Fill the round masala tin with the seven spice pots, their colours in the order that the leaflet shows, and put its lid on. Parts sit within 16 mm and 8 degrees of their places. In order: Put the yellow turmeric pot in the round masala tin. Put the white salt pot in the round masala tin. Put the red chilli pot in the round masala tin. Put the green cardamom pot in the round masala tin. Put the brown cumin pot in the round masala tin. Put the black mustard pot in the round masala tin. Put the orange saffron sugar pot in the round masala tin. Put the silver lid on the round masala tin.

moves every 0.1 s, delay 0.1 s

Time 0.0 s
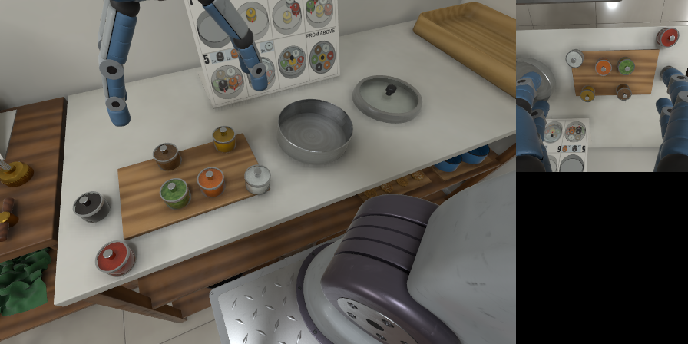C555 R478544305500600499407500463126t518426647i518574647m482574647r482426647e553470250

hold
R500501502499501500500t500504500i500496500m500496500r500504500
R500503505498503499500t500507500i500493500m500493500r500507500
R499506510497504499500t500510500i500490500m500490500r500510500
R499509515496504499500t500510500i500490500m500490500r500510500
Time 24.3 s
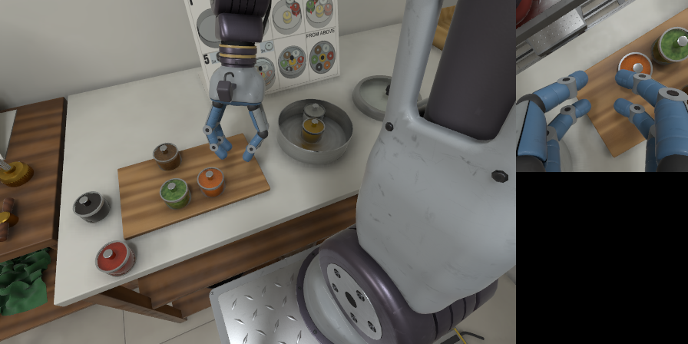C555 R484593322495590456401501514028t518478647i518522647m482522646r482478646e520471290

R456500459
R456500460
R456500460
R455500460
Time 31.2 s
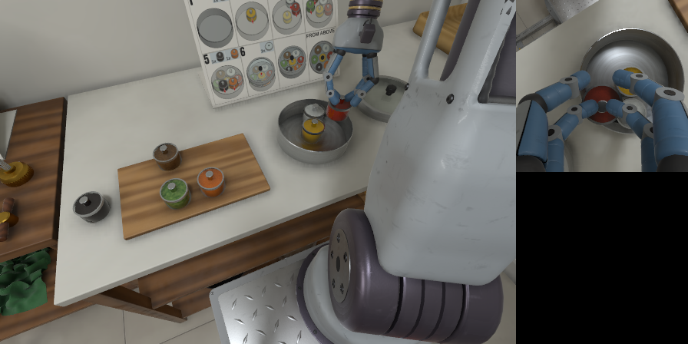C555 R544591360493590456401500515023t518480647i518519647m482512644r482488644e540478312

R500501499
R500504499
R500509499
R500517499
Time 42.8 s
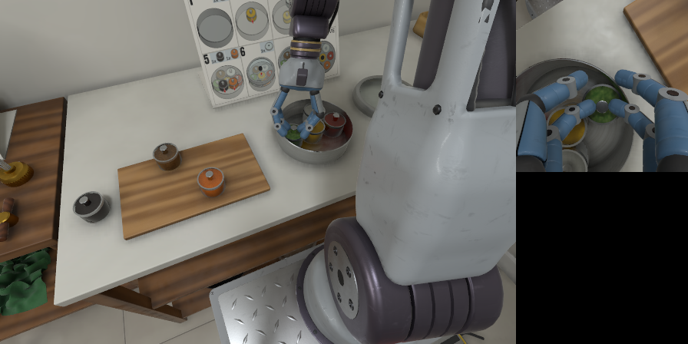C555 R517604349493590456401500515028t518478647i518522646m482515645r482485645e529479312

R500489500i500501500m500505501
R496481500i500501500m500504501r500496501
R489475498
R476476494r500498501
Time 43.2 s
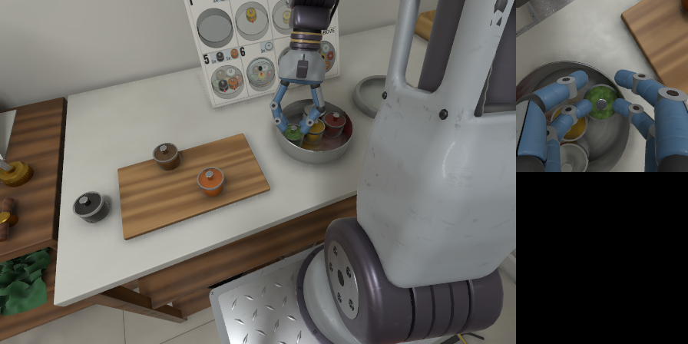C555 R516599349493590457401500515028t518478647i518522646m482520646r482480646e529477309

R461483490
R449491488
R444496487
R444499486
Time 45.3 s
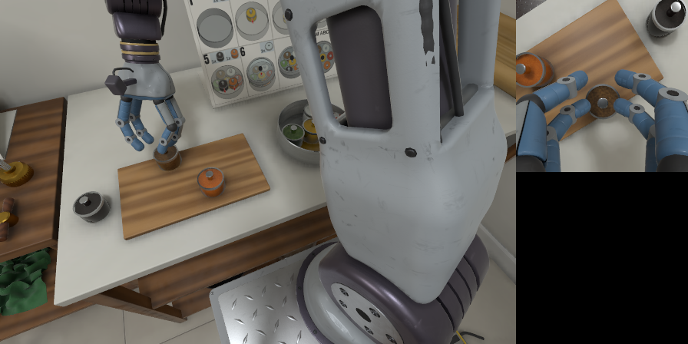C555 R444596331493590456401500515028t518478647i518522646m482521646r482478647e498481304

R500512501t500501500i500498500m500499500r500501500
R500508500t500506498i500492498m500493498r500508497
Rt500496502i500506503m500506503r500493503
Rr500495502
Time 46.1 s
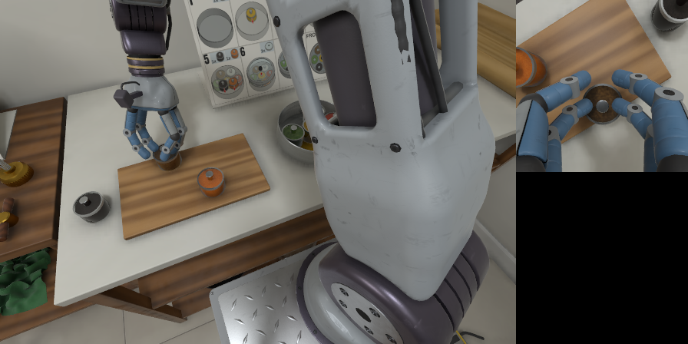C555 R444602331494590456401500515021t518481646i518519647m482520647r482480647e496483306

Rm500483493r500518493
Rm500483492r500517492
hold
hold
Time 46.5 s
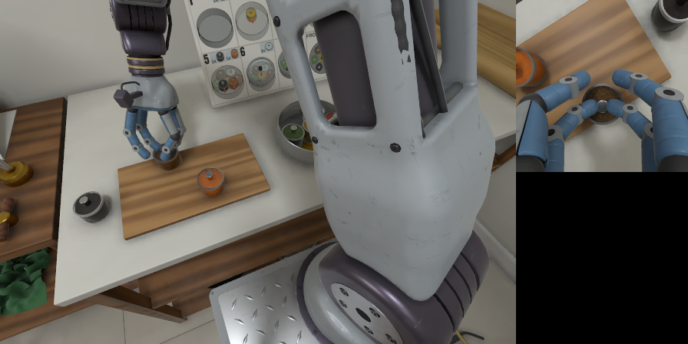C555 R444602331494590456401500515022t518480646i518519647m482512645r482488645e496483306

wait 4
R502490501
R505479502
R516469507
R529468513
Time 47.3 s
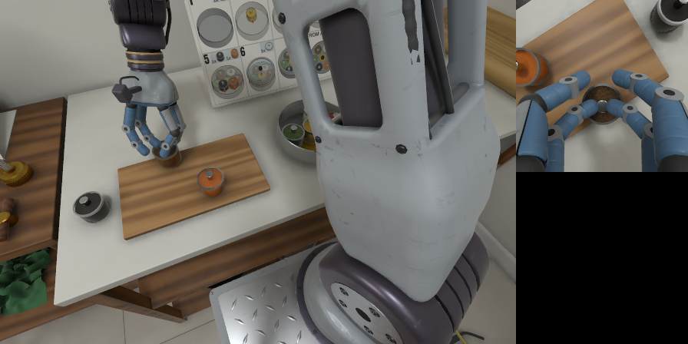C555 R444598332493590456401500515022t518480646i518519647m482512645r482488645e498482305

R543475518
R550487521
R554496523
R555499523
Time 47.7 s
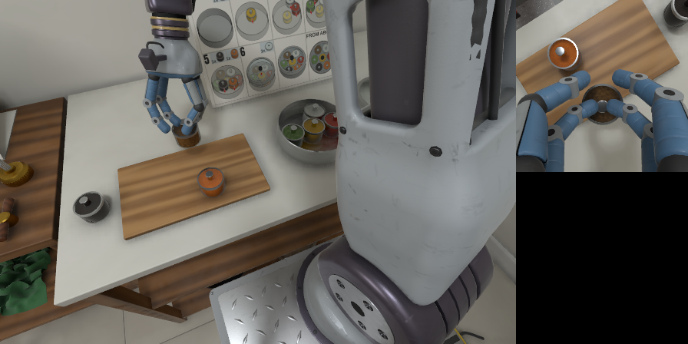C555 R460588338493590456401499515022t518480646i518519647m482512645r482488645e508477302

R555500523
R554500523
R554500524
R554500524
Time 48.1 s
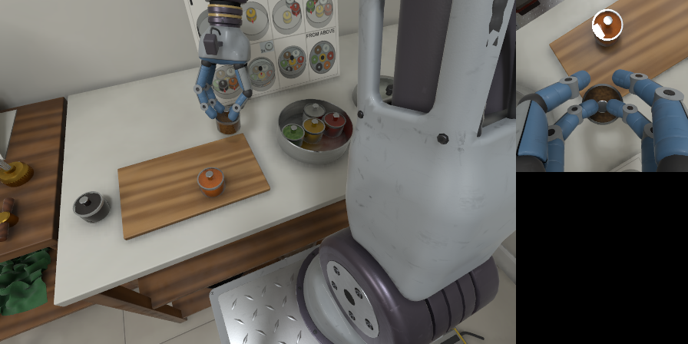C555 R481588348493590456401499515022t518480646i518519647m482512645r482488645e517477305

R555500524
R554501523
R551502522
R546503520
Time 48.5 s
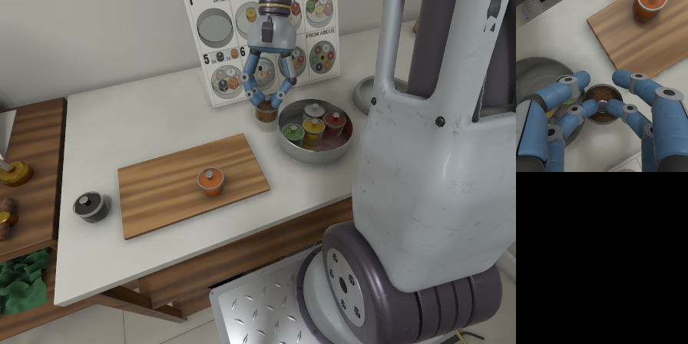C555 R503588357492590456401499515022t518480646i518519647m482512645r482488645e525477309

R534505515
R522507509
R510505504
hold
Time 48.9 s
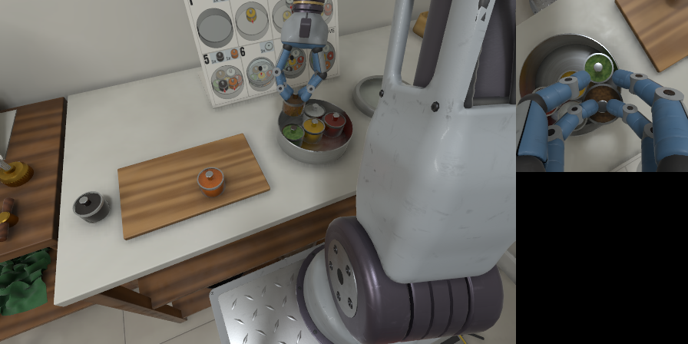C555 R518590363493590456401499515022t518480646i518519647m482512645r482488645e530479314

hold
hold
R499503500
R499506500
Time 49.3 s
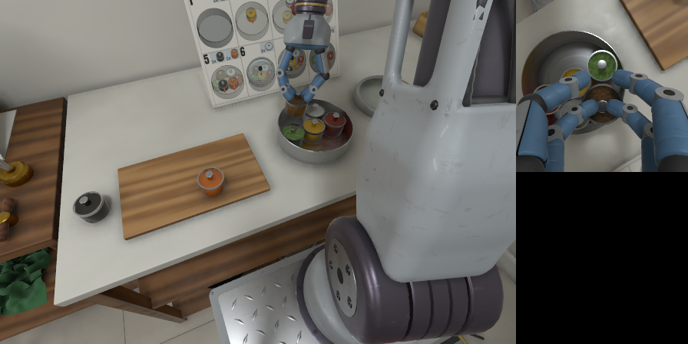C555 R519591364493590456401500515022t518480646i518519647m482512645r482488645e530480314

R499513500
R500519500
R500524500
R500524499
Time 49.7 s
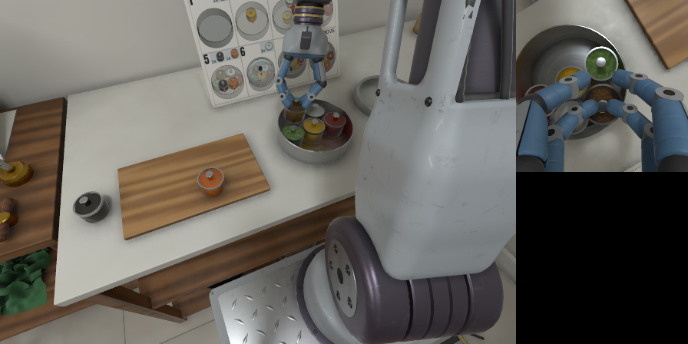C555 R519597364493590456401500515022t518480646i518519647m482512645r482488645e530481317

R500520500
R500514500
hold
R500502500
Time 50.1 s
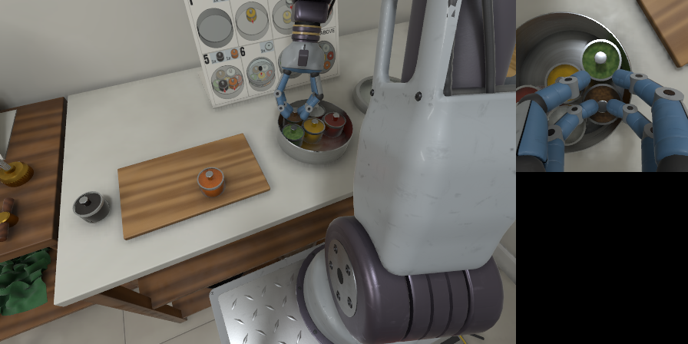C555 R519604363493590456401500515022t518480646i518519647m482512645r482488645e529484321

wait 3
Rm500491497r500509497
Rm500499500r500501500
Rt500499500m500501500r500499500
Ri500501500
Rt500498500i500502500m500501500r500499500
Rt500498500i500503500
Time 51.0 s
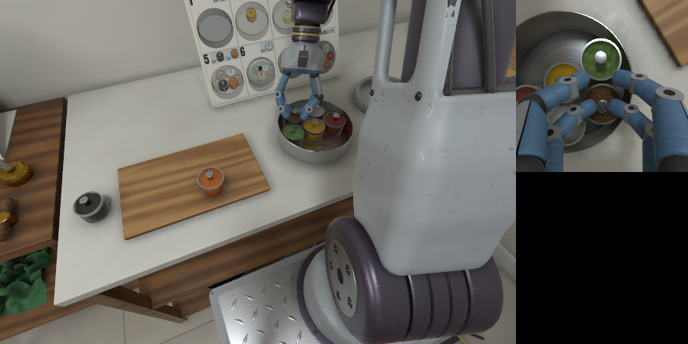C555 R519604364493590456401500515025t518479646i518520647m482514645r482486645e529484321

Rm500501500r500499500
Rt500501500
Rt500501500
R500499500m500503500r500497500
R500495500t500499500m500505501r500495501
R500488500m500505501r500495501
R496481498m500504501r500496501
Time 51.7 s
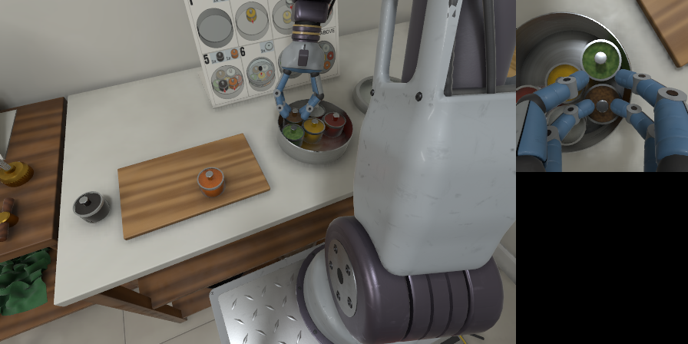C555 R519603363493590456401500515027t518478646i518522647m482518645r482482646e529484321

R489475494
R477476487
R464483479
R453492473r500499500
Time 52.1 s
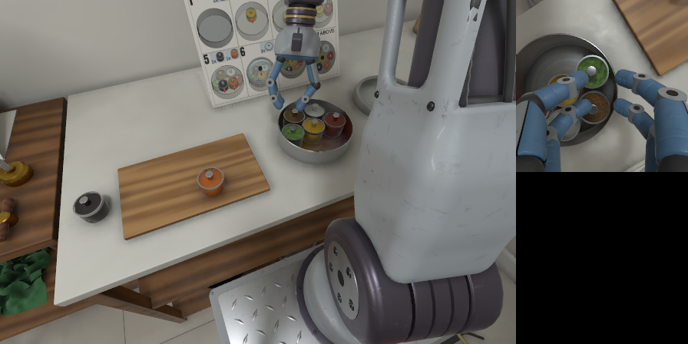C555 R513594360493590457401500515028t518478646i518522647m482521646r482479646e528480314

R449497470
R448499469
R448500470
R448500470
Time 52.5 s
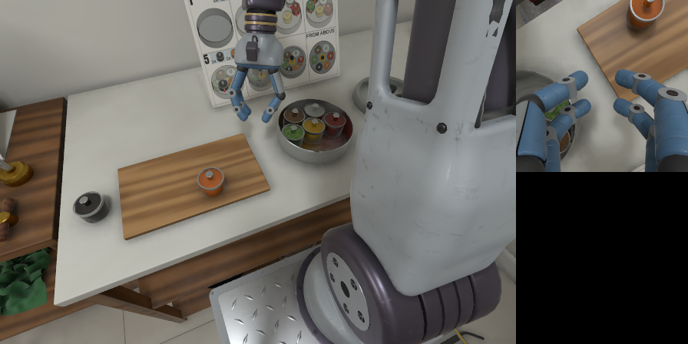C555 R492592348494590456401500515028t518478646i518522647m482521646r482478646e521477307

R448500470
R448500470
R448500470
R448500470
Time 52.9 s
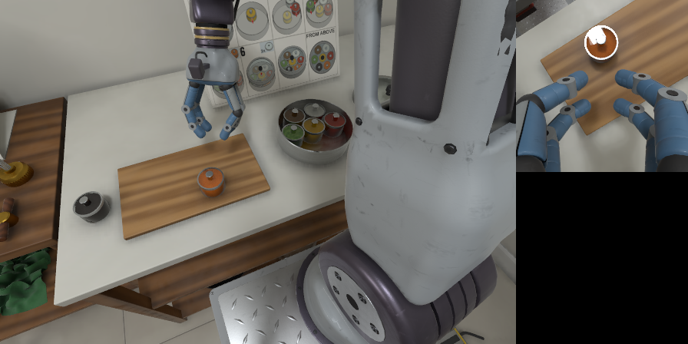C555 R471592336494590456401501514028t518478646i518522647m482521646r482478646e513476301

R448500470
R448500471
R448500470
R448500471
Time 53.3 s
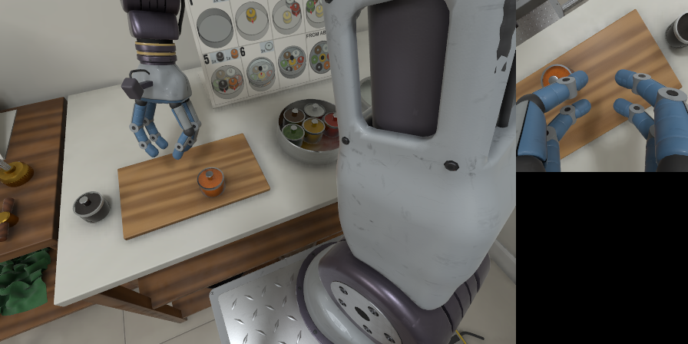C555 R451592324494590456401501514028t518478646i518522647m482521646r482478646e505476297

R447500470
R447500471
R447501470
R450502472
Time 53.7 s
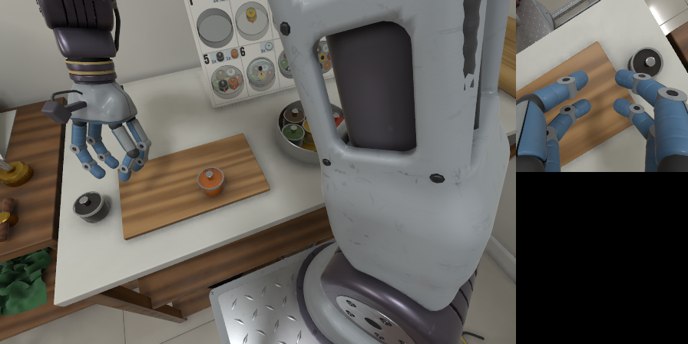C555 R430592311494590456401501514028t518478646i518522647m482521646r482478646e496479294

R453506473
R463510479
R476514486
R489512494
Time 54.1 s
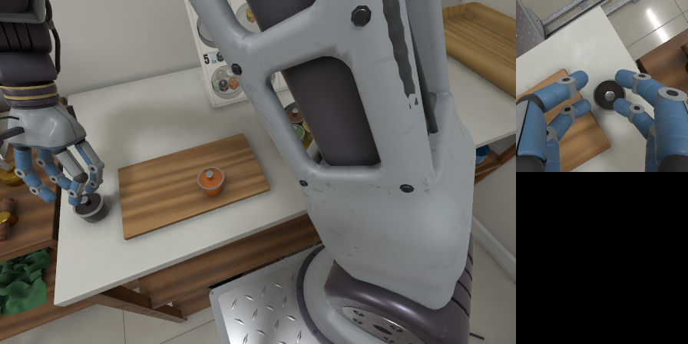C555 R413595302494590456401501514028t518478646i518522647m482521646r482478646e485483292

R496507498
hold
hold
hold
R500508501i500499499
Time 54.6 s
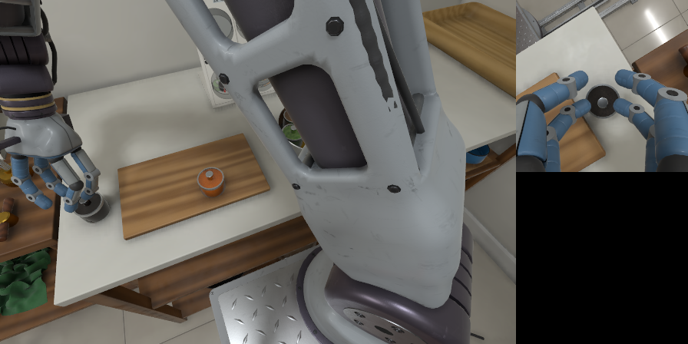C555 R411598301494590456401500514028t518478646i518522647m482521646r482478646e482485292

R500516501t500507498i500489497m500491498r500509498
R500519500t500501500i500498500m500500501r500501500
R500514500t500504499i500495499m500495499r500506499
R500508500t500499501i500503501m500503501r500498501
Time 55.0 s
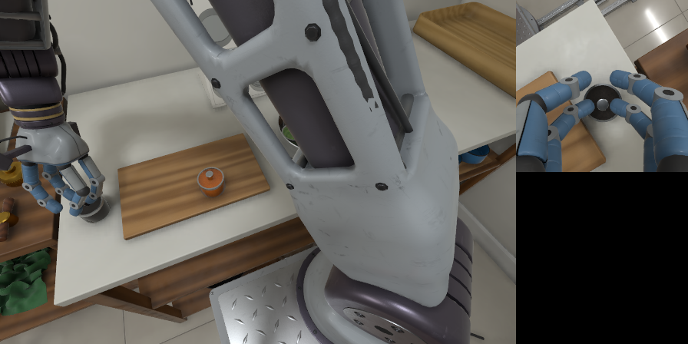C555 R411603301494590456401500514020t518481646i518517646m482518646r482482646e480487294

hold
Ri500503501
R500500500
hold
Rm500485495r500515495
Rm500482493r500518493
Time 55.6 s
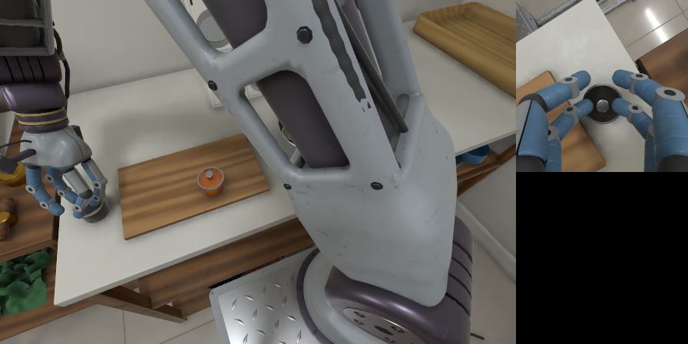C555 R411605301494590456401500515022t518481646i518519646m482520646r482481646e479488294

Rm500483492r500517492
Rm500483492r500517492
hold
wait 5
R500490500
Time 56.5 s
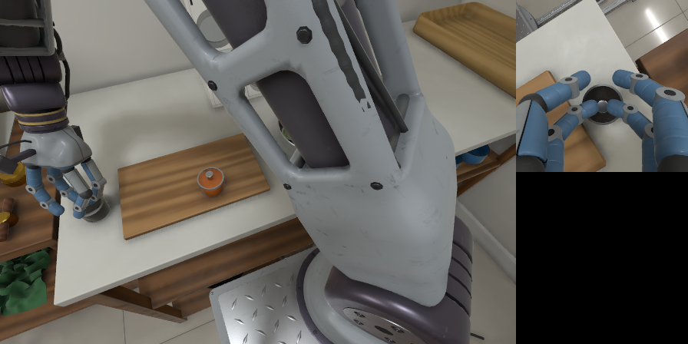C555 R411605301494590456401500514022t518481647i518519646m482512644r482488644e479488294

R501478501
R509464503
R519459507
R534464511
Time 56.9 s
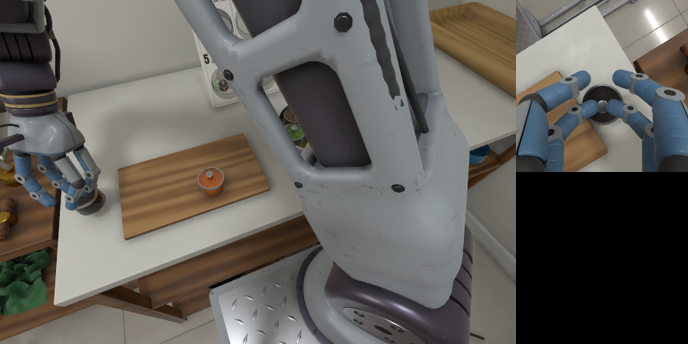C555 R413595302494590456401500515023t518481647i518519646m482512644r482488644e483484292

R546477516
R554490518
R556496518
R556500518
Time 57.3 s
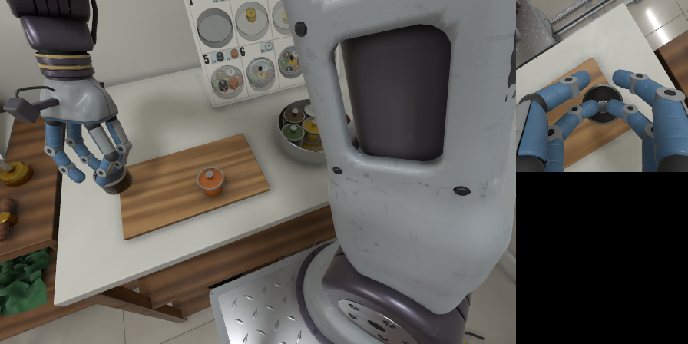C555 R431586308493590456401500515023t518481647i518519646m482512644r482488644e497477290

R556500519
R556500519
R557500519
R557500518
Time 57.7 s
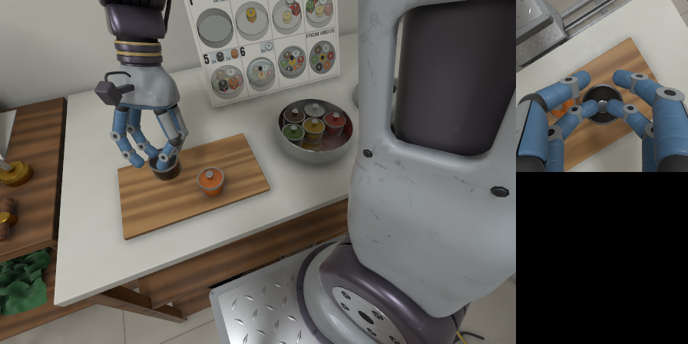C555 R454586315493589456401499515023t518481647i518519646m482512644r482488644e509473289

R557500519
R556500519
R556500519
R556500519
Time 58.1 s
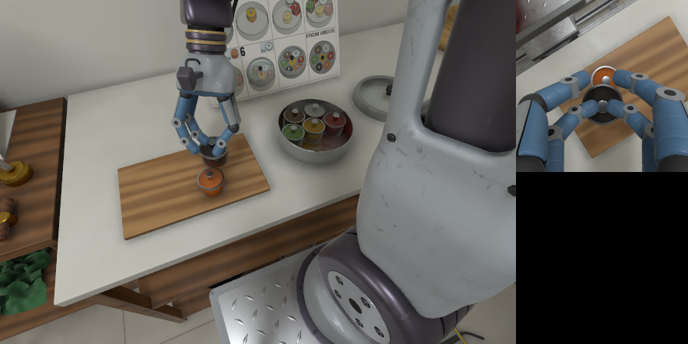C555 R476586323492589456401499515023t518481647i518519646m482512644r482488644e519471288

R556500519
R556500519
R556500519
R556500520
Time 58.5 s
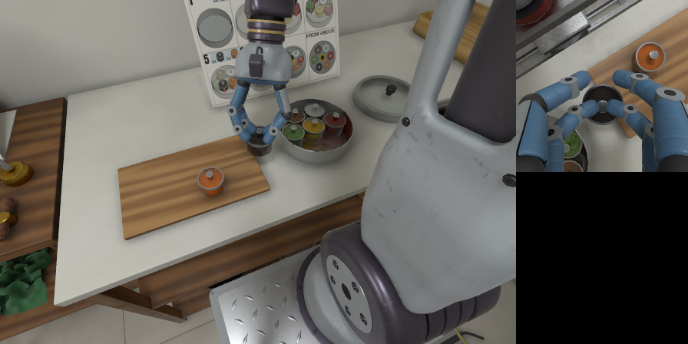C555 R499586330492589456401499515023t518481647i518519646m482512644r482488644e526470288

R556501520
R553503519
R547506517
R534509512
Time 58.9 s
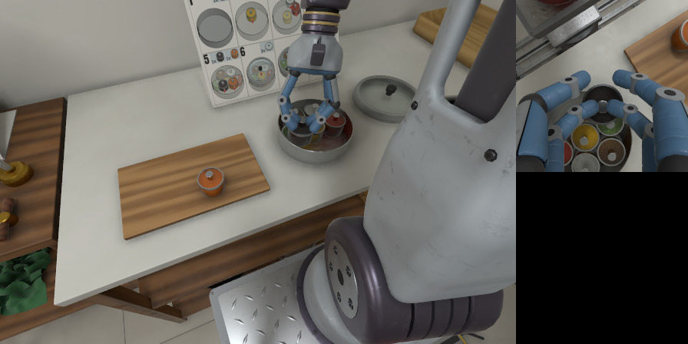C555 R521587338492590456401499515023t518481647i518519646m482512644r482488644e531471291

R521511508
R509508504
hold
R500500500
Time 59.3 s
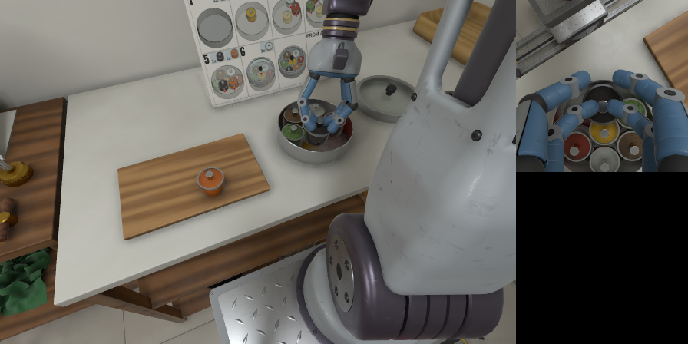C555 R528591340493590456401499515023t518481647i518519646m482512644r482488644e534472296

hold
hold
R500502500
R500506500
R500513499
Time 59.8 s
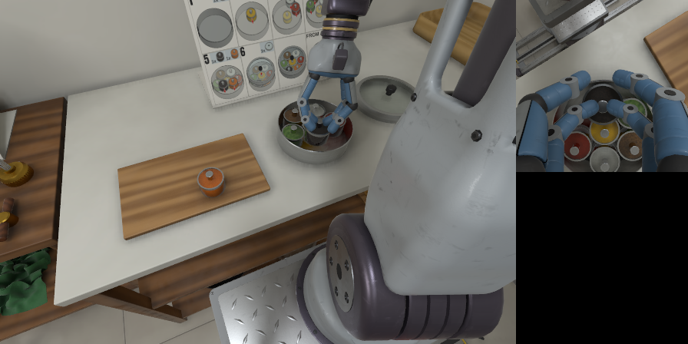C555 R528591340493590456401500515023t518481647i518519646m482512644r482488644e534472297

R500519499
R500524500
R500525500
R500520500
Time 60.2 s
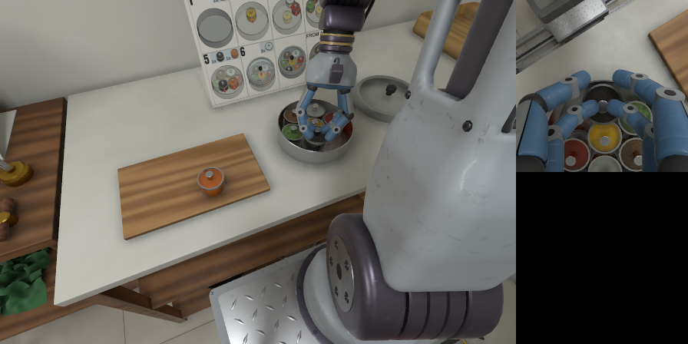C555 R528598340493590456401500515023t518481647i518519646m482512644r482488644e534474301

R500513500
R500507500
hold
hold
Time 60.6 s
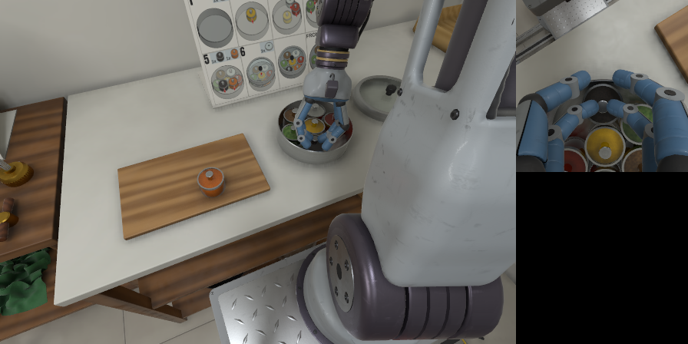C555 R528604340493590456401500515023t518481647i518519646m482512644r482488644e534476306

Rm500487495r500513495
Rm500496498r500504498
Rm500501500r500499500
Rt500499500i500501500
Rt500498500i500502500
Rm500501500r500499500
Ri500502500
Ri500501500
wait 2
R500498500m500504501r500496501
R500492500m500505502r500494502
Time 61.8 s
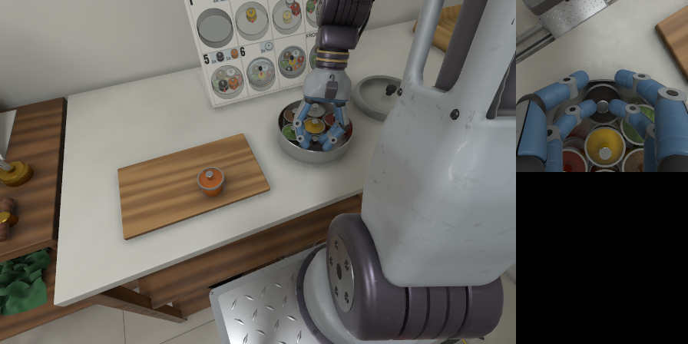C555 R528604340493590456401500515027t518479647i518522646m482515644r482486644e534476306

R499485500m500505502r500494502
R493478497m500504501
R484475493r500498501
R470479486
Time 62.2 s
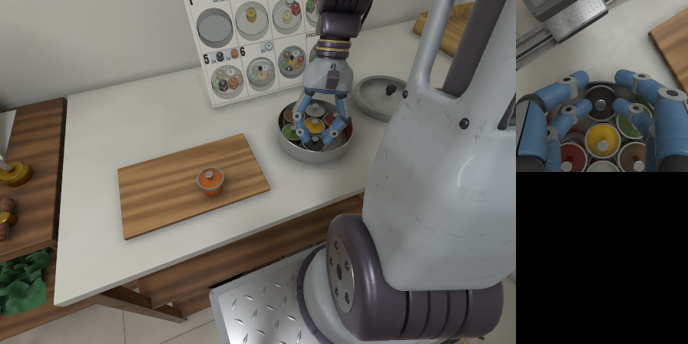C555 R527597339493590457401500515027t518479647i518522646m482521646r482480646e533474302

R457487481t500499500r500499500
R449494477
R447498476
R447500476
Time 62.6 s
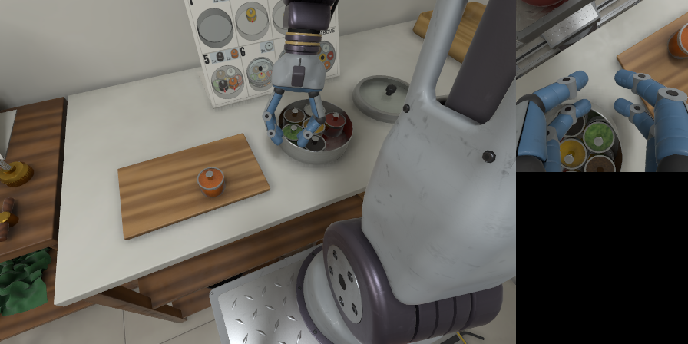C555 R510592332494590457401500515028t518478647i518522646m482522646r482479646e529471293

R447500475
R446500476
R446501476
R449503478
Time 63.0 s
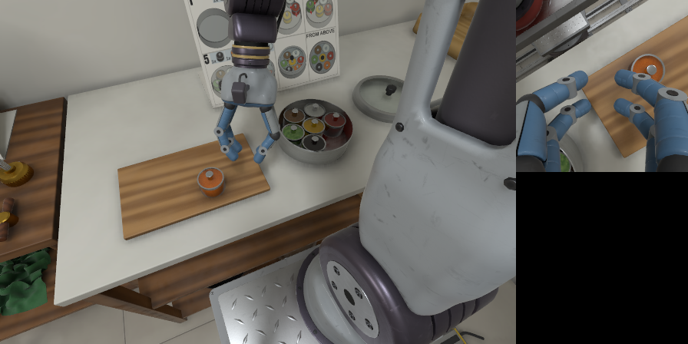C555 R488592322494590456401501514028t518478647i518522646m482522646r482479646e523470288

R455505480
R467508485
R480510491
R491507497
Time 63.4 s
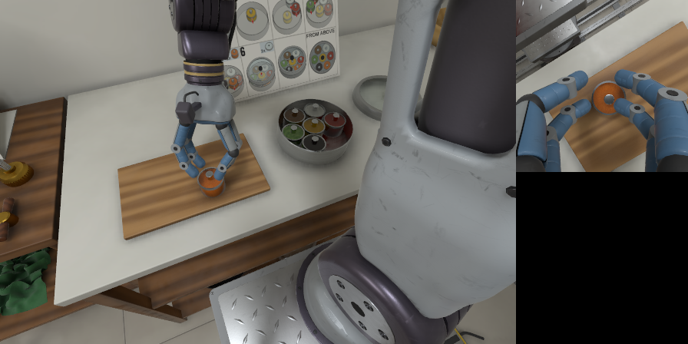C555 R472595314494590456401501514028t518478647i518522646m482522646r482479646e517471288

R497503499
hold
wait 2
R500507501t500503500i500498500m500498500r500502500
R499513501t500507498i500491497m500491497r500509497
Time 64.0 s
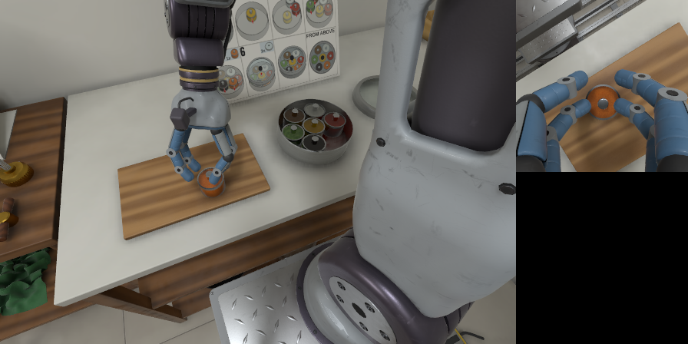C555 R471596314494590456401500515028t518478647i518522646m482522646r482479646e515472289

R499516501t500501500i500499500m500500501r500501500
R500512500t500504499i500495499m500495499r500505499
Rt500498501i500503501m500503501r500497501
R500502500i500502501r500498501
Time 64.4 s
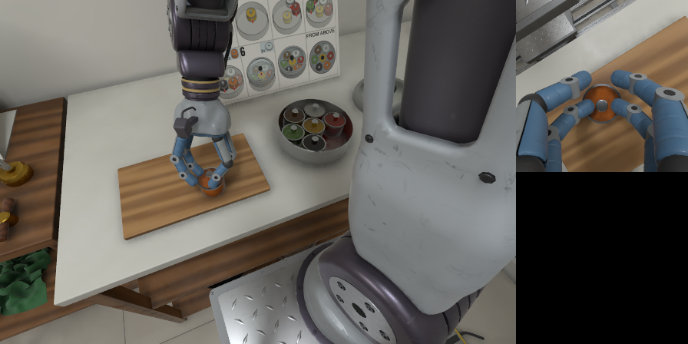C555 R471601314493590456401500515020t518482646i518518646m482518646r482483646e512473293

hold
R500501500m500501501
hold
Rm500485496r500516495
Rm500482493r500518493
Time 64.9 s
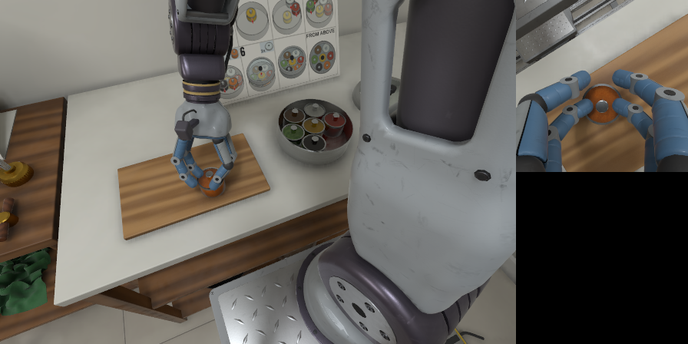C555 R471602314493590456401500515022t518481646i518519647m482520647r482481646e512473293

Rm500483492r500517492
Rm500483492r500517492
Rm500483492r500517492
hold
hold
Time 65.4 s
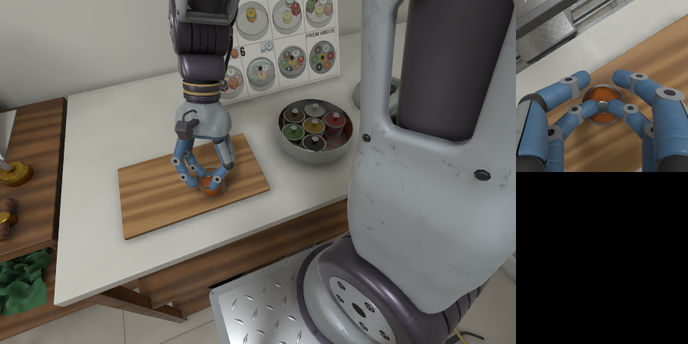C555 R471602314493590456401500515022t518481646i518519647m482513644r482488644e512473293

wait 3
R501490501
R504479502
R514468506
R525465511
R538471517
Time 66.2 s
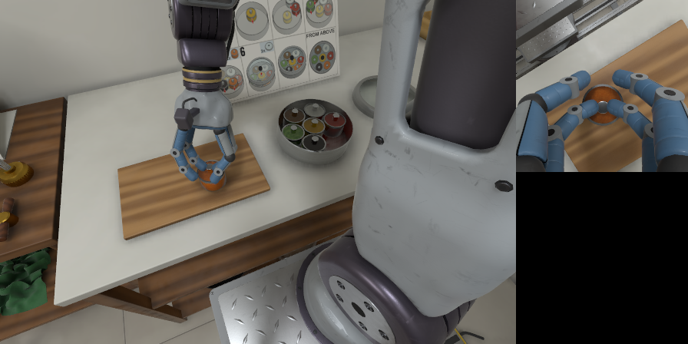C555 R473595315493590456401500515023t518481646i518519647m482513644r482488644e516471289

R547483521
R552494523
R553498523
R553500523
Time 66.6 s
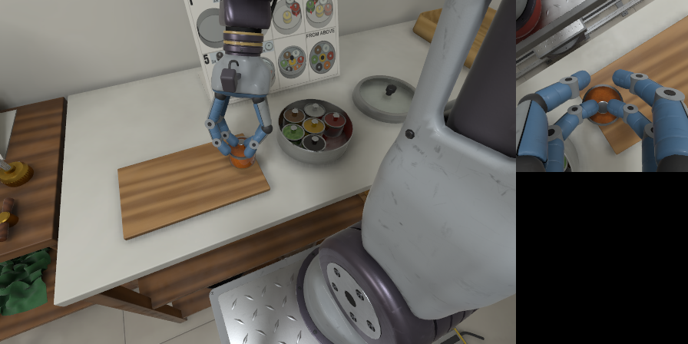C555 R490587323493590456401499515023t518481646i518519647m482513644r482488644e525469285

R554501523
R554501523
R553500524
R553500524
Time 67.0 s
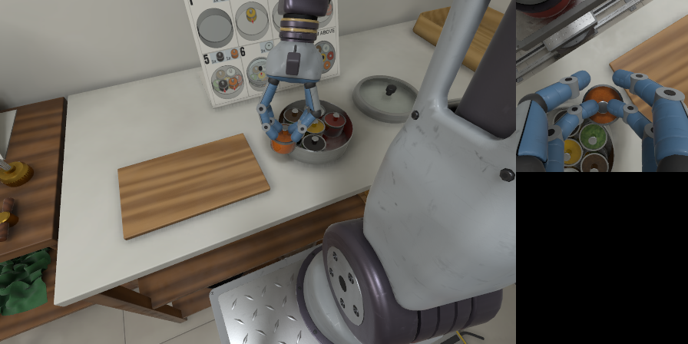C555 R512587332492590456401499515023t518481646i518519647m482513644r482488644e530470288

R553502524
R550504522
R544506520
R532509514
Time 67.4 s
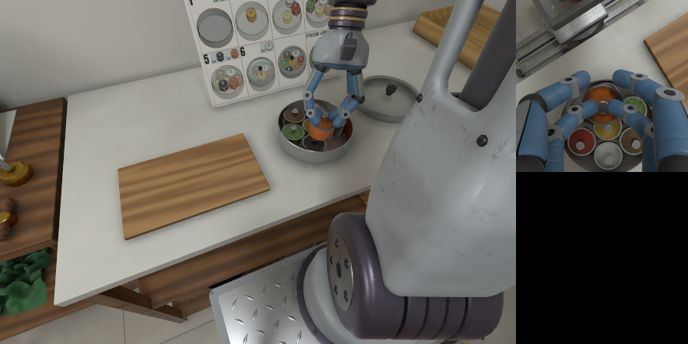C555 R532587341492590456401499515023t518481646i518519647m482513644r482488644e535472295

R519512509500499499500
R508509504
hold
hold
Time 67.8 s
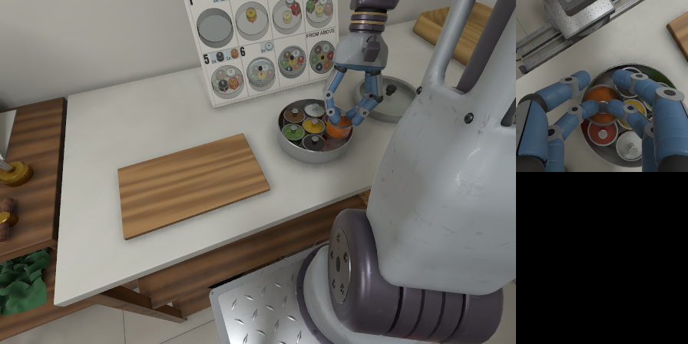C555 R542591345493589456401500515023t518481646i518519647m482513644r482488644e538474301

hold
R500502500
R500506500
R500513500
R500520500
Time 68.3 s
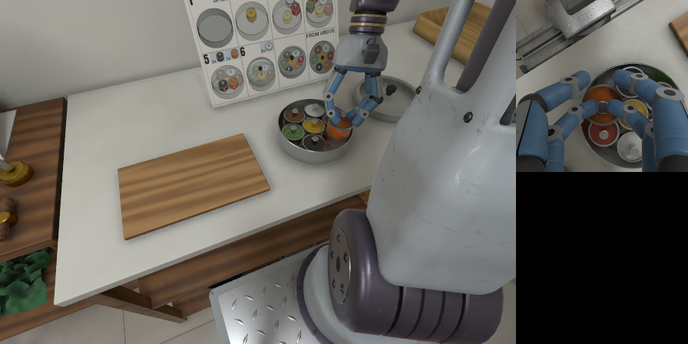C555 R542592345493590456401500515023t518481646i518519647m482513644r482488644e538474302

R500524500
R500525500
R500520500
R500514500
